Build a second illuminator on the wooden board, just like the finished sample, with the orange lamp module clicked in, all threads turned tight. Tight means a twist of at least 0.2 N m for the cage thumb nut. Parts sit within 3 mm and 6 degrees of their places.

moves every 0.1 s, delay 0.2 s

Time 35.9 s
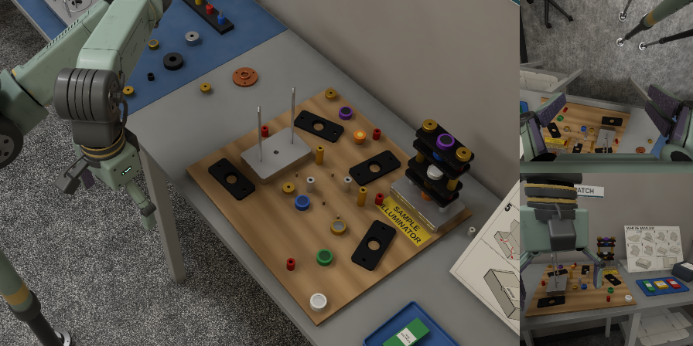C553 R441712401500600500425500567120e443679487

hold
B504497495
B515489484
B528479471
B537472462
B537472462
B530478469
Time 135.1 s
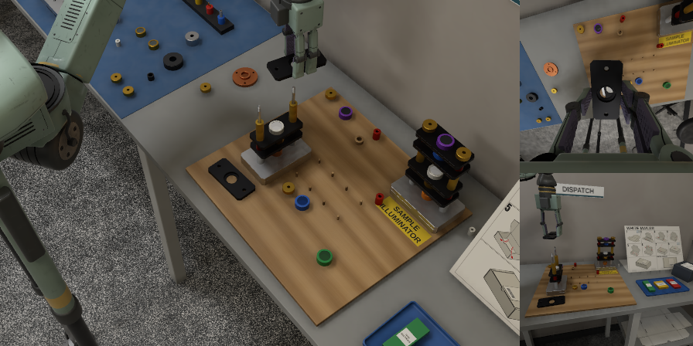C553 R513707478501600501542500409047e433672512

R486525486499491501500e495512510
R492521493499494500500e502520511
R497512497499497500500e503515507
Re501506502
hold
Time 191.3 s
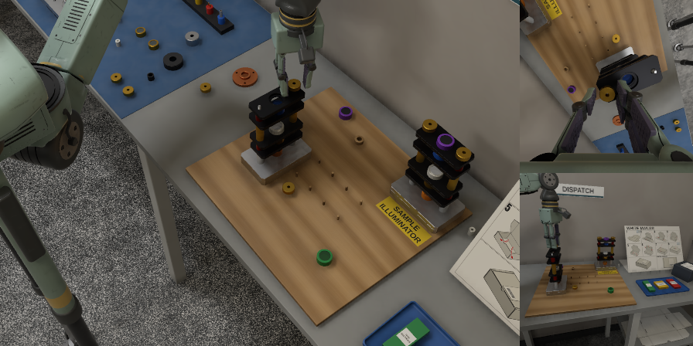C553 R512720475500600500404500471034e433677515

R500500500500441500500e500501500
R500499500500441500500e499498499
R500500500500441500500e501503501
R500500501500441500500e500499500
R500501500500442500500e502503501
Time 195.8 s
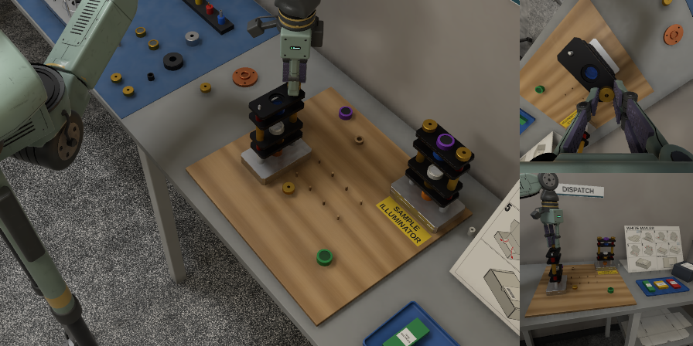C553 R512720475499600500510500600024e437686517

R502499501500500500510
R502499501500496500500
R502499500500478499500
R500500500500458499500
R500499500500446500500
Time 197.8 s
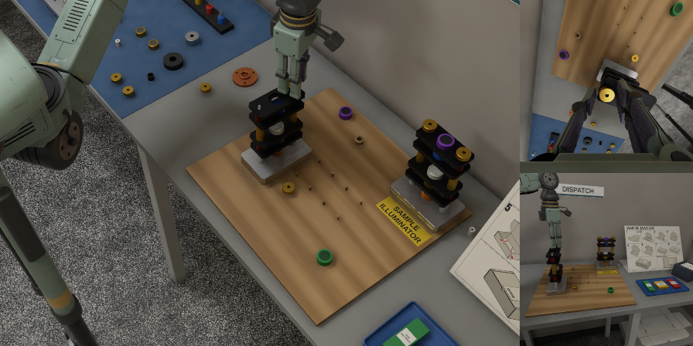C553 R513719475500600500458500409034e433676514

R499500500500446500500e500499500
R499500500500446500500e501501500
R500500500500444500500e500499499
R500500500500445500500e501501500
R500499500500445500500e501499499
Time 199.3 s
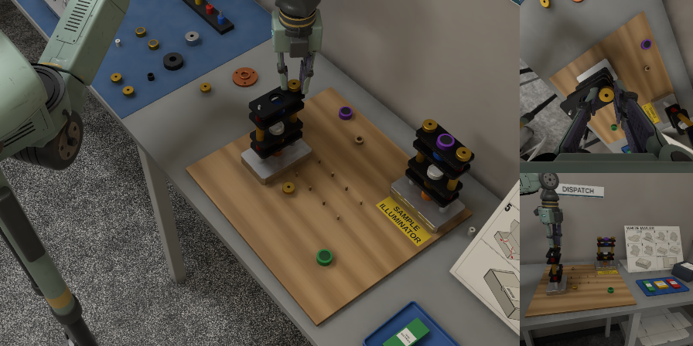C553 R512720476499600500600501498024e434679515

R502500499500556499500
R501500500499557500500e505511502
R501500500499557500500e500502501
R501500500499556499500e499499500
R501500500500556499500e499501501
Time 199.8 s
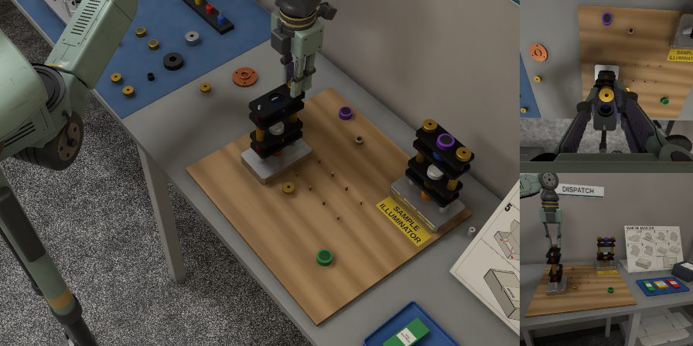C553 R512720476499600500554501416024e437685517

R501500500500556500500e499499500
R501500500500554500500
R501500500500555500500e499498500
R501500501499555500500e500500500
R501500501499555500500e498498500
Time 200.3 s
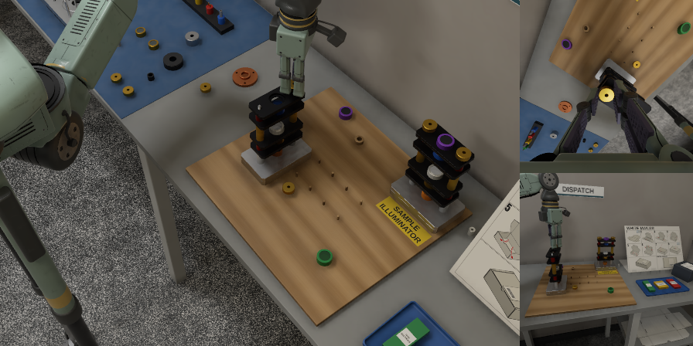C553 R512720475500600500461500408024e437685517

R501500501500555500500e500500500
R501500501500555500500
R501500501500555500500e500500500
R501500501500554500500
R501500501500555499500e499497499
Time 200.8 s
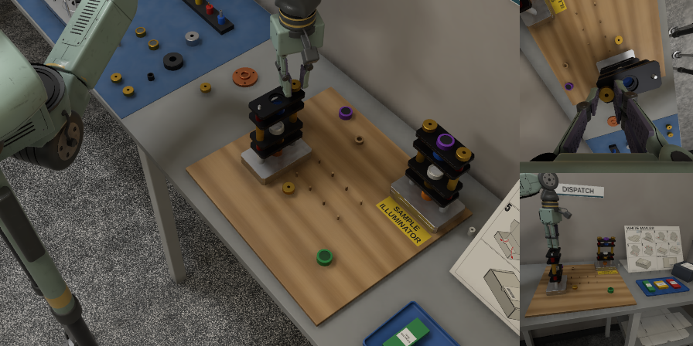C553 R512720475500600500404500472024e437686517

R502500501500556499500e498498500
R502500501500555499500e500499500
R502500501500556499500e500499500
R502500501500555499500
R502500501500556499500e500501500
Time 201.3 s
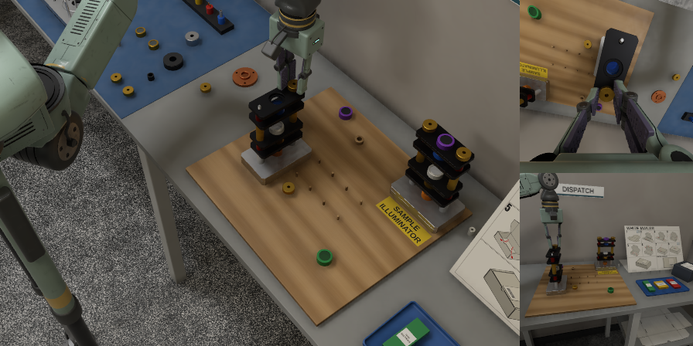C553 R512720475499600500429500571024e437685517

R502500501500551499500e500498499
R502500501500533499500
R502500501500515499500
hold
hold
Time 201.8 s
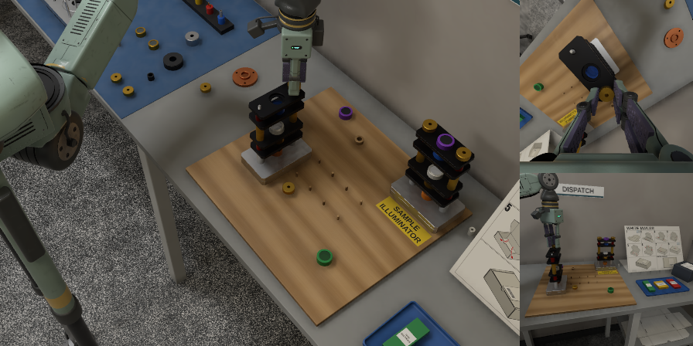C553 R512720475499600500506500600024e437686517

R502500500500508499500
R502500500500514499500
R502500500500512500500
hold
hold
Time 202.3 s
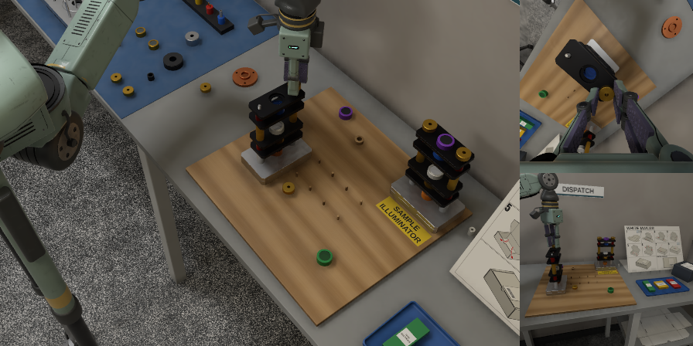C553 R512720475500600500516500599024e437687517

R501500501500508499500
R501500501500514499500
R501500501500512499500
hold
hold
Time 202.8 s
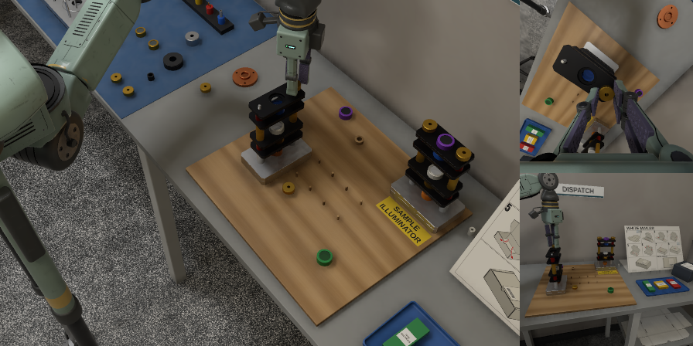C553 R512720475500600500529500596024e438688517

R501500500500501500513
hold
hold
hold
hold
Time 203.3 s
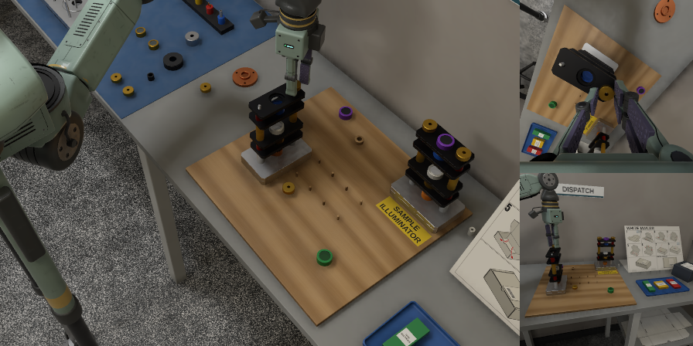C553 R512720475500600500537500593029e438688517

hold
R500493500500499500500
R500483499500497500500
R499473495500493500500
R499468488500489500503
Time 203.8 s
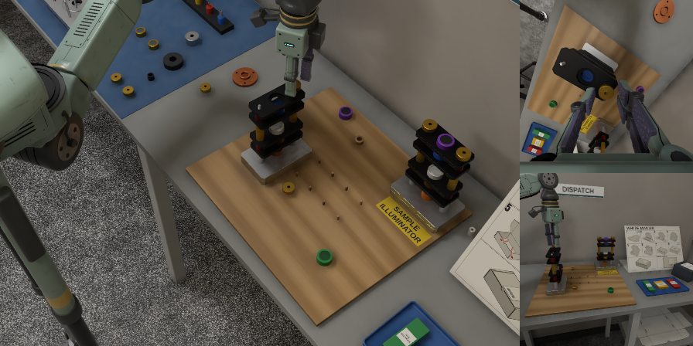C553 R512718475500600500536500593037e438688517

R498473480501486500500
R498483473500484500500
R497496470500483500500e504484490
R497505470500482500500
R497513473500482500500
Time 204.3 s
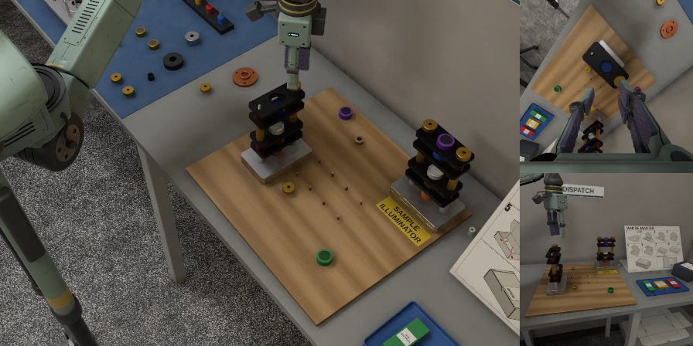C553 R512706466500600500514500599040e440679512

R498518477499481500500
R498522480499481500500
R498525482500481500500
R499529485500482500500
R499535487500482500500e509519504
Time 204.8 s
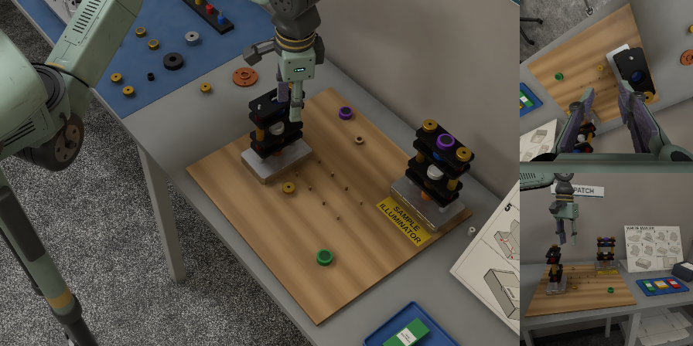C553 R510714454500600500481500598040e442675509

R499543491499483500500e509526507
R500548494499485500500
R500551497500491500500
R500553499
R500553500
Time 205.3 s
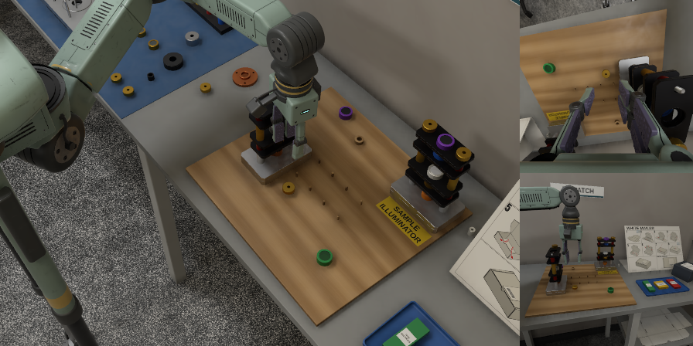C553 R510735449500600500453500588040e446683511

R500550500
R500539500
R500526500
R500512500
hold
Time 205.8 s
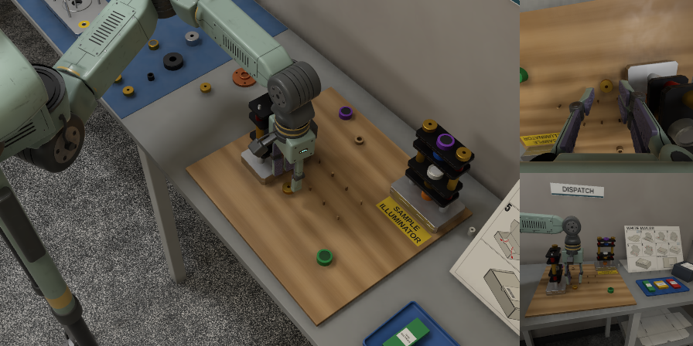C553 R510759449499600500452499588040e448694514

hold
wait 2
R500504500
R499509500
R499513500
R499512500500499500460
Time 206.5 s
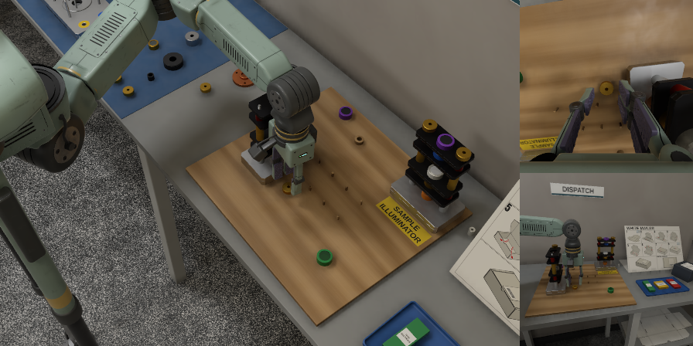C553 R510762449500600500452500588040e448696514

R500508500
hold
R500501500
hold
hold
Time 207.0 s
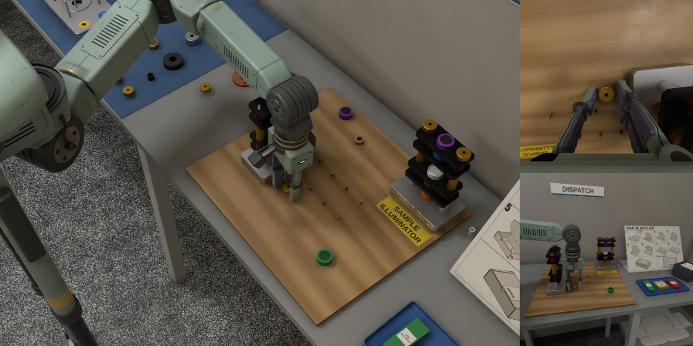C553 R510766449500600500452500587029e449698514

hold
hold
R500492500
R500481500
R500466500
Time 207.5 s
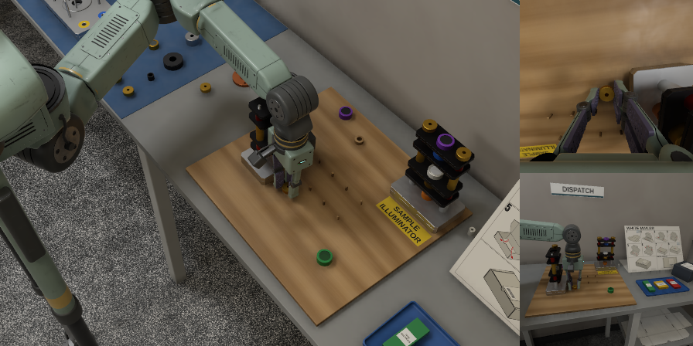C553 R510766449500600500452500587024e449698514

R500454500
R500446500500497500500
R499445501500493500500
R498446502500489500500
R497446504500486500500
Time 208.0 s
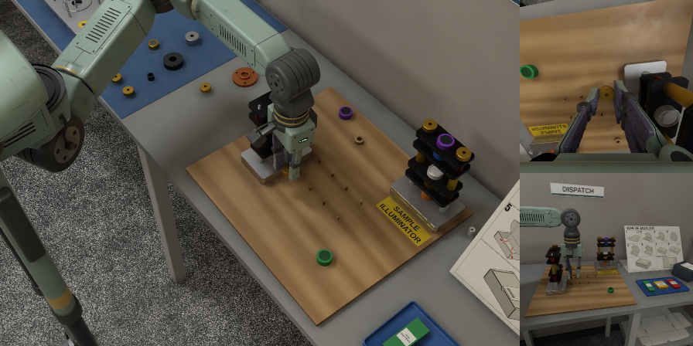C553 R510748449500600500450500587024e446689513

R494446506500484500500
R491449509500483500500e490485499
R487458514500484500500e488493504
R484471519499486501500e482495507
R480488523500489501500
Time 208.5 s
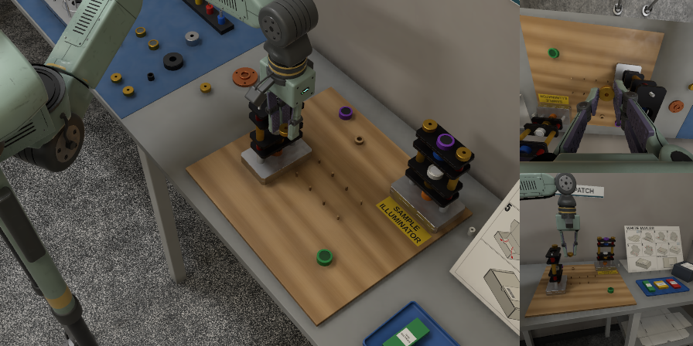C553 R507721451501600500431500572024e441677511

R478500524500491501500
R480508521500494500500
R486510515500496500500
R493507508
hold
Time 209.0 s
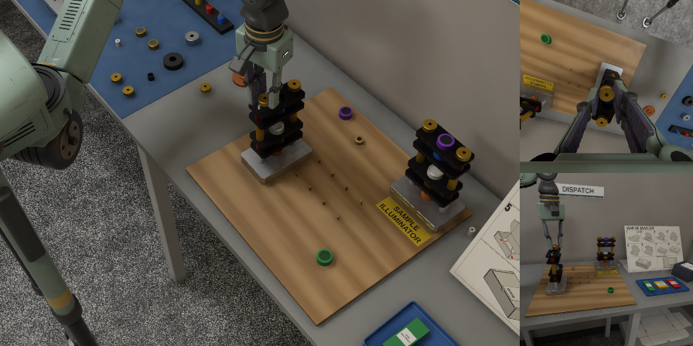C553 R497714462500600499419501558024e429677516

R500500500
hold
hold
R500502500
R500504500
R500505500
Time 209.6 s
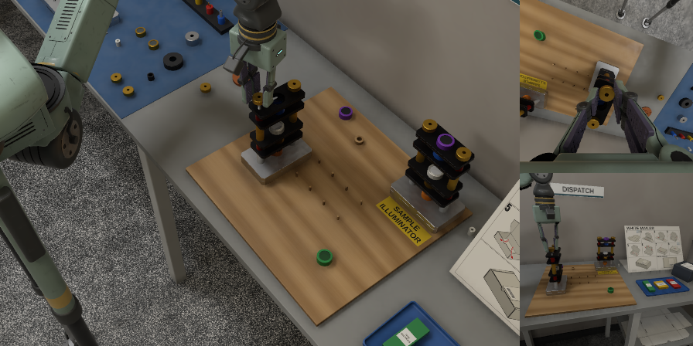C553 R496716464500600500418500557024e427678518

R500504500
R500504500
R500504500
R500503500
R500501500
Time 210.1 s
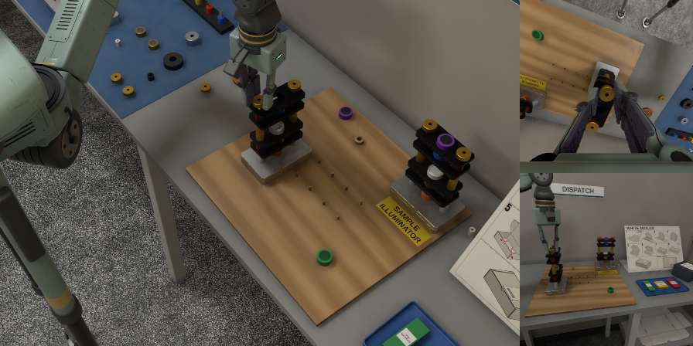C553 R496718464500600500418500557024e427679518

hold
hold
R500501500500522500500
R500501500500545500500
R500501500500557500500e508513503
R500501500500557500500e502503501
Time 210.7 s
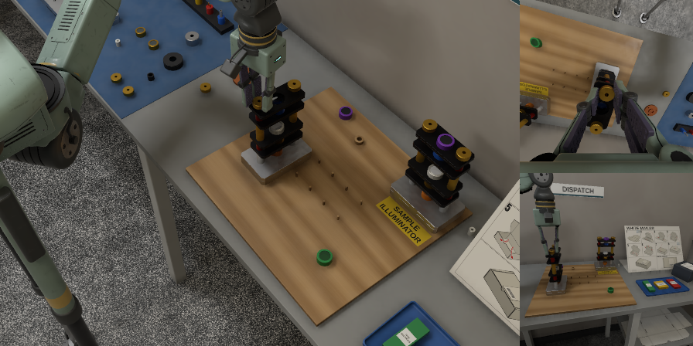C553 R496719463500600500430500572024e428681519

R500501500500557500500e500500500
R500501500500554500500
R500501500500534500500e505509501
R500501500500514500500
hold
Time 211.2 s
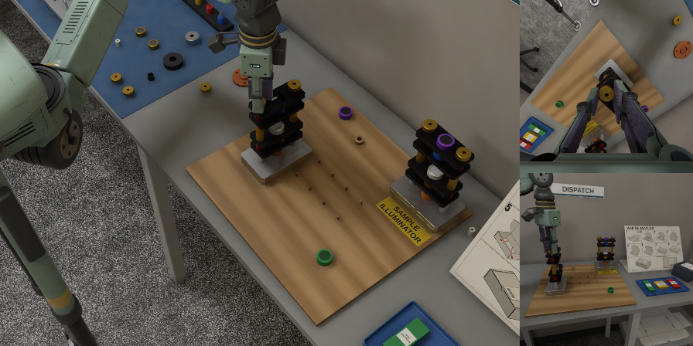C553 R495719463500600500520500598024e430686520

hold
R500501500500500500510
R500500500500496500500
R500500500500477500500
R500499500500456500500
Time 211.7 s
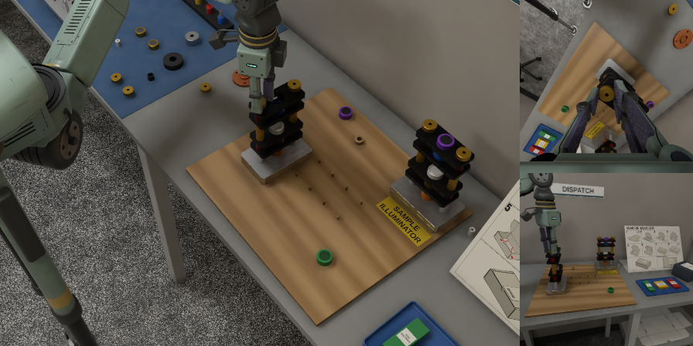C553 R495719463500600500525500597027e431687520

R500499500500444500500
R500499500500442500500
R500500501500442500500e491484496
R500500501500441500500e496494499
R500500500500442500500e500500500
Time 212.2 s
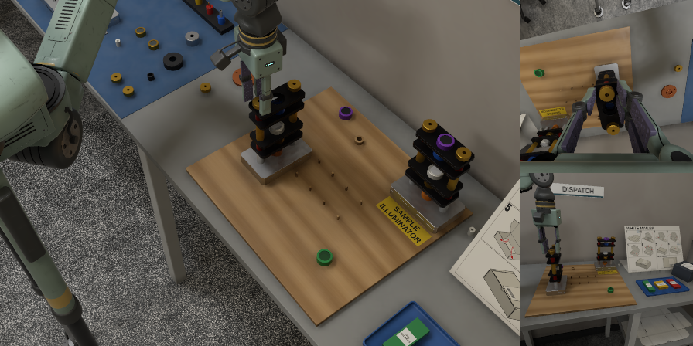C553 R495719463500600500446500584034e426678518

R500500500500441500500e500501500
R500500500500441500500e500501500
R500500500500442500500e498497499
R500500500500442500500e499499500
R500500500500441500500e501502501
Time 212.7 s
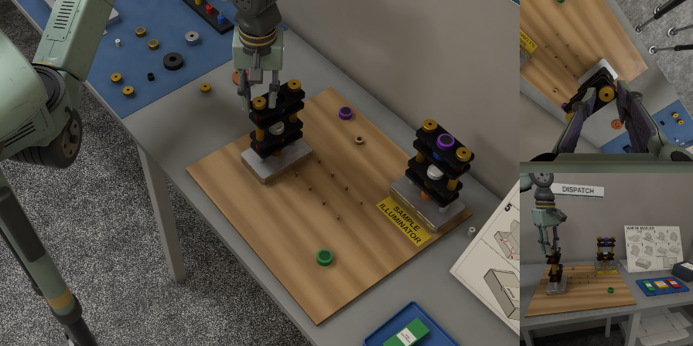C553 R495719464500600500400500497034e425676517

R500500500500442500500e499499500
R500500500500442500500e500500500
R499500500500442500500e501503501
R500500500500441500500e499500500
R500500500500442500500e500500500
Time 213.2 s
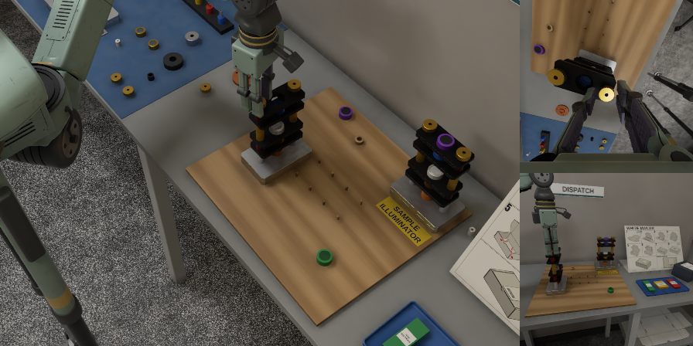C553 R495719463500600500452500412034e425675517

R500500500500441500500e501502501
R500500500500441500500e500499500
R500500500500442500500e500500500
R500500500500441500500e501502501
R500500500500442500500e499498499
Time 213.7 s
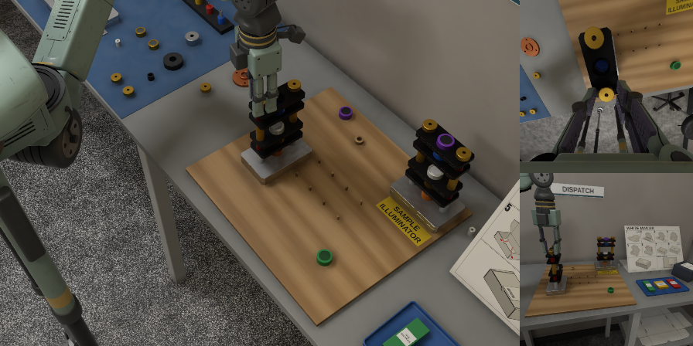C553 R495719464500600500551500414034e425676517

R500500500500441500500e500499499
R499500500500441500466e500499499
R500500500500441500500e498495498
R500500500500445500500e498495498
R500500500500464500500
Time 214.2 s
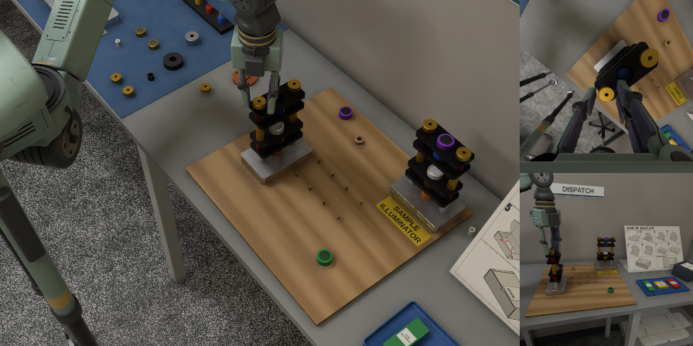C553 R495719464500600500600500499034e425676517

R500500500500490500500
R500500500500521500500e507514505
R500500499500544500500
R500501500500556500500e512521506
R500501500500559500500
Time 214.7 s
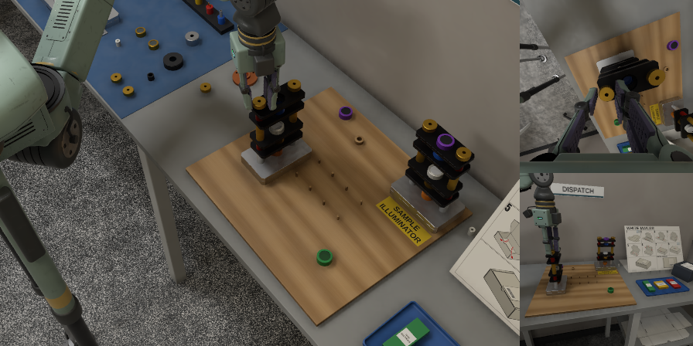C553 R495719463500600500598500520025e425676517

R500501500500559500500e509516503
R500501500500558501500e503505501
R500501500500559500500e501501500
R500501500500559500500e500500500
R500501500500559500500e500500500
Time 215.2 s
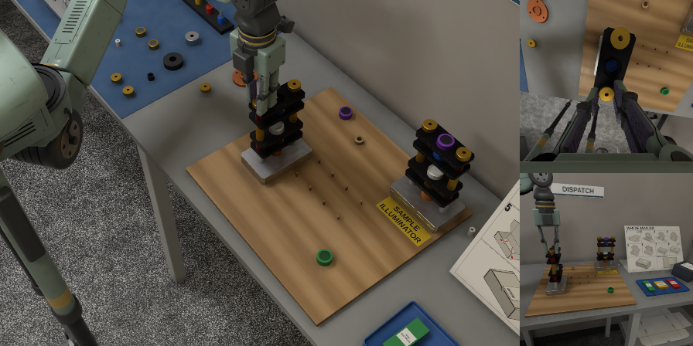C553 R495719464500600500567500426024e430685520

R500501500500559500500e499499500
R500501500500559500500e499497499
R500501500500560500500e499498499
R500501500500559500500e502502500
R500501500500560500500e501501500
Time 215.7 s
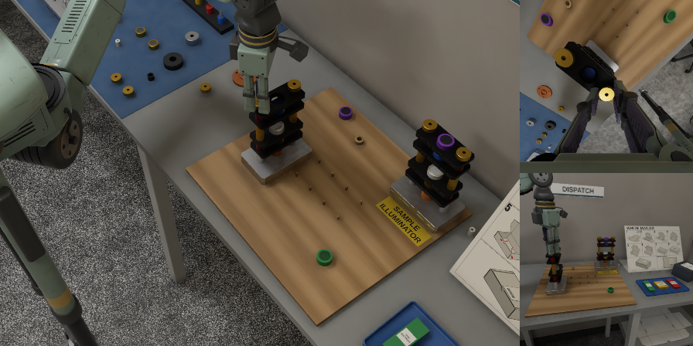C553 R495719464500600500469500405024e429684520

R500501499500559500500e502502500
R500501500500559500500e500501500
R500501500500559500500e500500500
R500501500500559500500e501502501
R500501500500559500500e500500500
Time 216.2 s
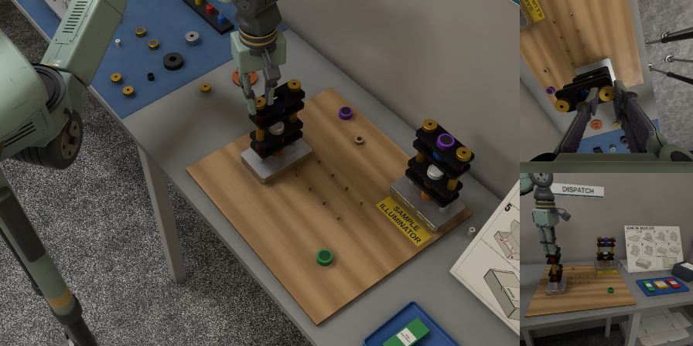C553 R496719464500600500402500480024e430685520

R500501500500560500500e497495499
R500501500500560500500e498499500
R499501500500559500500e499499500
R500501500500559500500e501503501
R500501500500559500500e500501501
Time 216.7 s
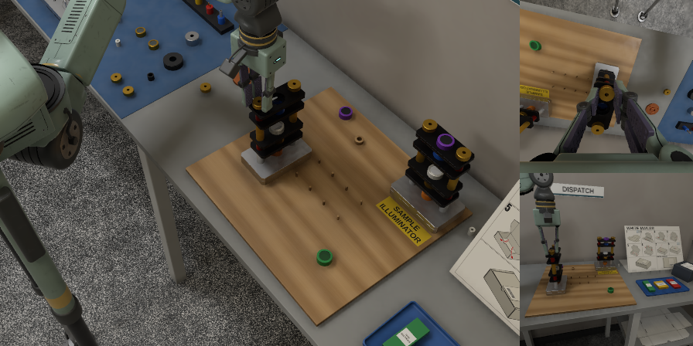C553 R496719463500600500433500575024e430684519

R500501500500560500500e502506502
R500501500500555500500e500503501
R500501500500536500500
R500501500500515500500
hold
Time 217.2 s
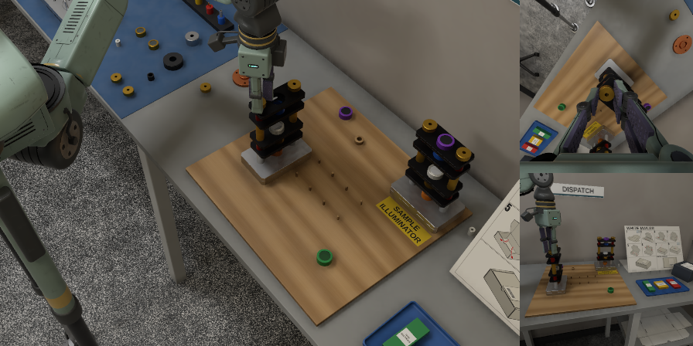C553 R495719463500600500526500596024e430685520

hold
R500501500500499500510
hold
hold
hold
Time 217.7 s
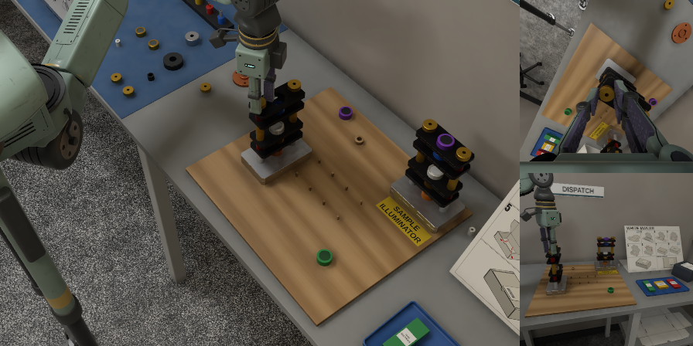C553 R495719463500600500532500595028e431686520

R500500500500497500500
R500500500500479500500e492488499
R500500500500459500500
R500500500500448500500
R500500500499445500500
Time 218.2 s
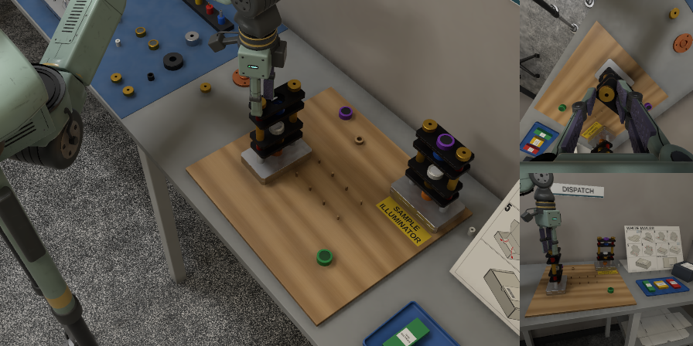C553 R495719463500600500513500599034e430684519

R500500501499446500500e492489497
R500499500500445500500e500501500
R500500500500444500500e501503501
R501500500500445500500e500501501
R500500500500445500500e500500500
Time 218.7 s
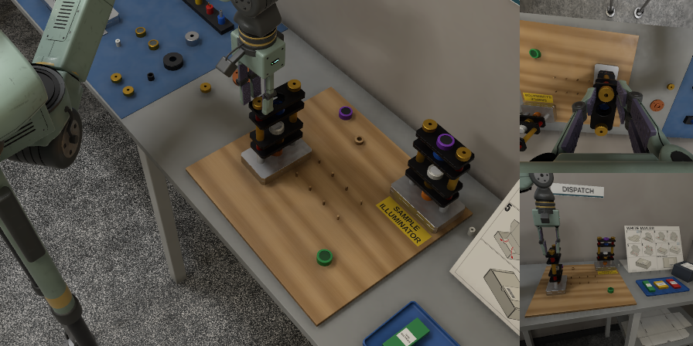C553 R495719463500600500426500567034e425676517

R500500500500445500500e499498499
R500500500500446500500e500501500
R500500500500445500500e499499500
R500500500500445500500e500500500
R500500500500445500500e500500500
